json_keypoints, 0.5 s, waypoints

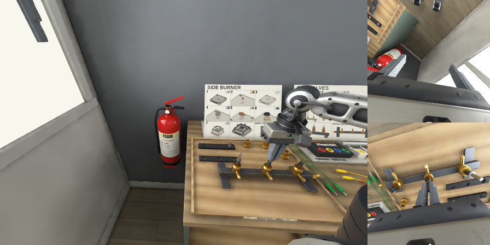R 253 -468 131, 0 0 -100, 52 85 0, 7. L 455 100 476, 0 0 -100, 0 100 0, 110. Base. Head -29 32. Camera 119 -43 464, 75 -41 -52, -48 -88 0
{"right": {"points": [253.2, -468.1, 250.9, 246.5, -478.9, 130.8, 260.4, -456.2, 130.9]}, "left": {"points": [454.8, 100.5, 596.5, 454.8, 165.4, 476.4, 454.9, 35.4, 476.5]}, "base": [0.0, 0.0, 0.000], "head": [-0.501, 0.551]}

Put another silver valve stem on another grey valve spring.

{"right": {"points": [253.3, -467.0, 245.9, 242.5, -485.8, 126.0, 264.4, -449.3, 125.8]}, "left": {"points": [454.8, 100.9, 596.5, 454.8, 165.8, 476.5, 455.0, 35.8, 476.6]}, "head": [-0.498, 0.551]}
